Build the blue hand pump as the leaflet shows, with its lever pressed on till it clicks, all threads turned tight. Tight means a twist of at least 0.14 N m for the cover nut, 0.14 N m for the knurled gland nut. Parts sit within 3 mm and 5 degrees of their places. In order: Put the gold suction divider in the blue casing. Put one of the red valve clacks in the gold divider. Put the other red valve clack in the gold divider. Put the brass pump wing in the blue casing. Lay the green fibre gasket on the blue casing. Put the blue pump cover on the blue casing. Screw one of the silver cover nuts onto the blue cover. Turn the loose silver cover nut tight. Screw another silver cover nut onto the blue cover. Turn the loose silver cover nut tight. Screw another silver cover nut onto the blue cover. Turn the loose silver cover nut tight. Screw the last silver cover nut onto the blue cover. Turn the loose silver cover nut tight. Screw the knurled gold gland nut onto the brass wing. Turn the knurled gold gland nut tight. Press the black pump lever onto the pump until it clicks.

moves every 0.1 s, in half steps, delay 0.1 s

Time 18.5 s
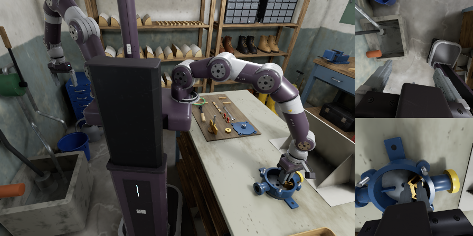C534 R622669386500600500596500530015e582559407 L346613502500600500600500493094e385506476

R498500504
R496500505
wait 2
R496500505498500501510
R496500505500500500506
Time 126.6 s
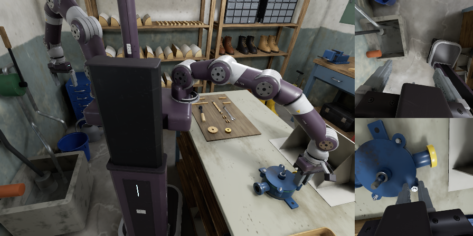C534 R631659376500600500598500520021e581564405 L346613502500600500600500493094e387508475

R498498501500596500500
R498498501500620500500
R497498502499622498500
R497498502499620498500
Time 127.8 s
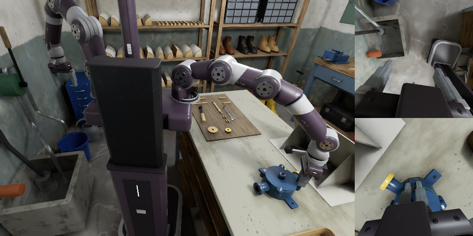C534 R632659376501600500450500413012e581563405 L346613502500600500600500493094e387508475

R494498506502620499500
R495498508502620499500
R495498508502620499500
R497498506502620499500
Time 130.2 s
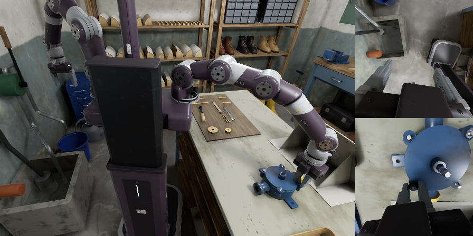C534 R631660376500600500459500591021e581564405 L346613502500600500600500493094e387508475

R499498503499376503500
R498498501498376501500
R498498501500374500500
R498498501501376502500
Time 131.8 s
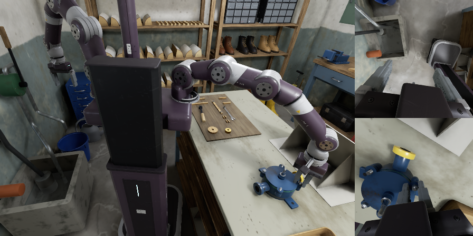C534 R631660376499600500584501445021e581564405 L346613502500600500600500493094e387508475

R498498501498384501500
R498498501500426500500
R499496503500472500500
hold
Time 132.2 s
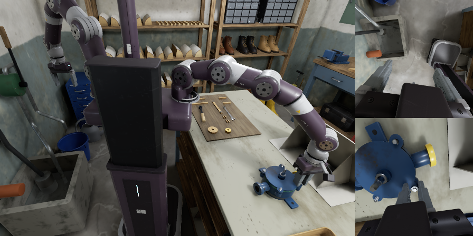C534 R631660376500600500598500518021e581564405 L346613502500600500600500493094e387508475

hold
R498500501499548498479
R498500501499596498500
R498498501500620500500
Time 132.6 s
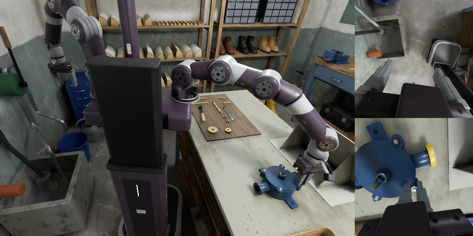C534 R631659376500600500600500508012e581564405 L346613502500600500600500493094e387508475

R497498502502622499500
R497498502501622497500
R497498502500620500500
R495498503500620500500
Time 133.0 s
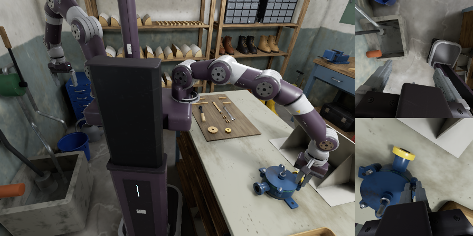C534 R632659376500600500571500429012e581564405 L346613502500600500600500493094e387508475

R495498503500622500500
R495498503502622499500
R493498504502620499500
R493498504502620499500
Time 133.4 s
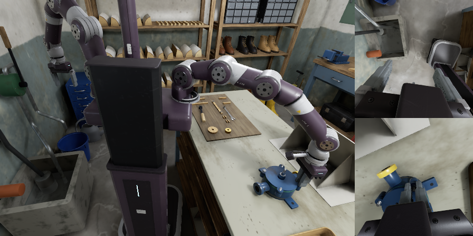C534 R632660376500600500491500400012e581564405 L346613502500600500600500493094e387508475

R494500506502620499500
R494500506502620499500
R495500508502620499500
R495500508502620499500
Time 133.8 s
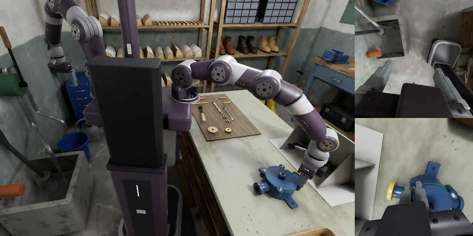C534 R632660376500600499418500443012e581564405 L346613502500600500600500493094e387508475

R495500508502620499500
R497500506503620498500
R498500508502620496500
R498500508501620497500
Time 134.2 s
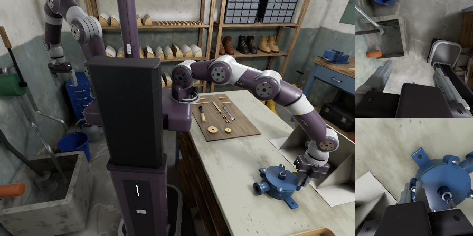C534 R631660375500600499403500526012e581564405 L346613502500600500600500493094e387508475

R500500507502622499500
R500500507502622499500
R500500507501620497500
R501500506501620497500
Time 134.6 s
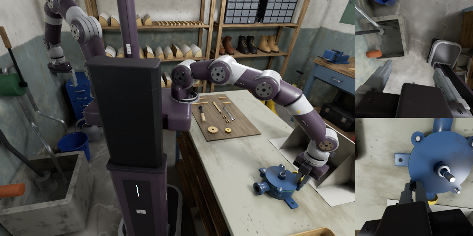C534 R631660376500600500448500586012e581564405 L346613502500600500600500493094e387508475

R500500504501612497500
R500500504502572499500
R500498504502528499500
hold
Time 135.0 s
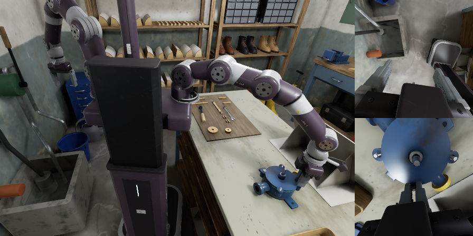C534 R631660376500600500529500596012e581564405 L346613502500600500600500493094e387508475

hold
R500498504500490500510
R500498504500478500509
R499498503500462500500
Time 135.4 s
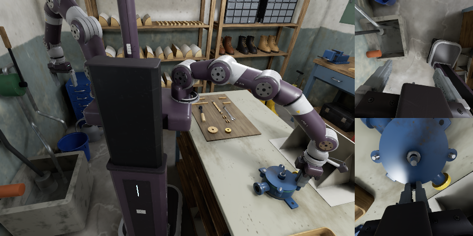C534 R631660376500600500530500595021e581564405 L346613502500600500600500493094e387508475

R500498500500446500500
R500498500500418500500
R498498501500392500500
R498498501500378500500
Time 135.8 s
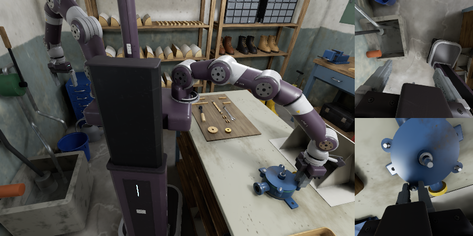C534 R631660376500600500490500600021e581564405 L346613502500600500600500493094e387508475

R499498503500376500500
R499498503500376500500
R498498501498376501500
R498498501499376503500
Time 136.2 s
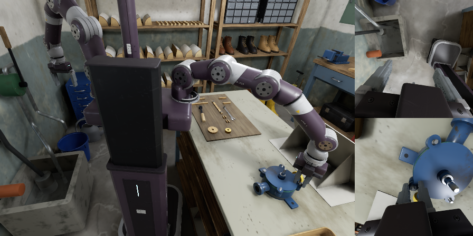C534 R631660376501600500417500555021e581564405 L346613502500600500600500493094e387508475

R499498503499376503500
R499498503501376502500
R498498501500376500500
R498498501500376500500
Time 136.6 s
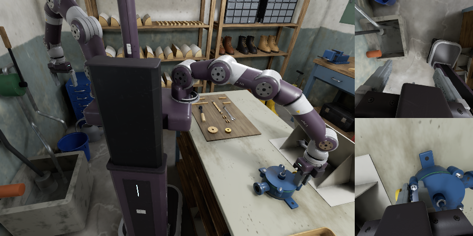C534 R631660376500600500405500469021e581564405 L346613502500600500600500493094e387508475

R498498501498376501500
R498498501498376501500
R498498501499376503500
R498498501499376503500
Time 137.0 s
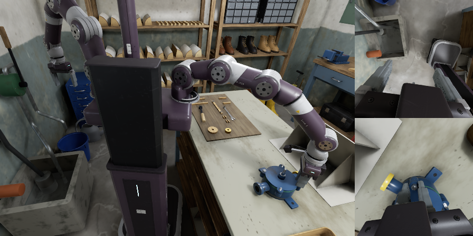C534 R631660376500600500465500406021e581564405 L346613502500600500600500493094e387508475

R499498503500374500500
R499498503500376500500
R498498501498376501500
R500498500498376501500
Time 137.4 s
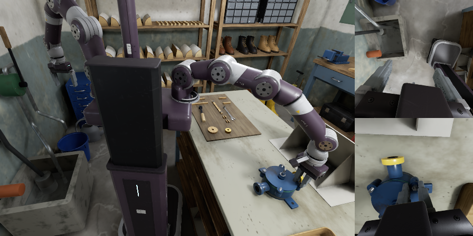C534 R631660376500600500551500414021e581564405 L346613502500600500600500493094e387508475

R500498500498376501500
R498498501499376503500
R499498503501384502500
R499498503500426500500
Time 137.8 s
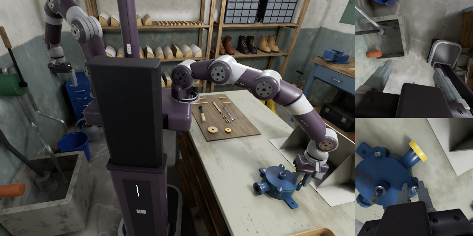C534 R631660376500600500597500476021e581564405 L346613502500600500600500493094e387508475

R498498501499470498500
R498498501
hold
R498498501500502500479
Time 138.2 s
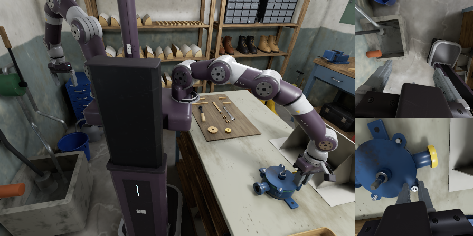C534 R631660376500600500598500521021e581564405 L346613502500600500600500493094e387508475

hold
hold
R498498501
R498498501500508500500
